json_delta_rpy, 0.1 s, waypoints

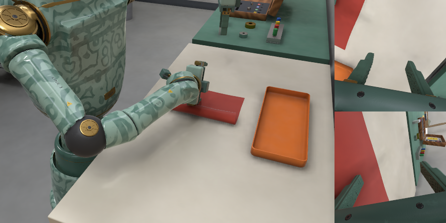R 423 140 64, -10 91 -41, -5 41 91, 106. L 422 326 185, -1 0 -100, -39 92 1, 60. Base. Camera 740 -704 591, -38 72 -59, 89 46 0

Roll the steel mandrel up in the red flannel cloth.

{"right": {"position": {"x": -1.3, "y": 1.6, "z": -6.3}, "rotation": {"roll": 0.9, "pitch": 0.5, "yaw": 0.1}, "grip": 0.99}, "left": {"position": {"x": 0.8, "y": 0.6, "z": -0.5}, "rotation": {"roll": 0.0, "pitch": 0.0, "yaw": -0.9}}, "base": {"forward": -0.4, "left": -0.2, "turn_left": 0.0}}
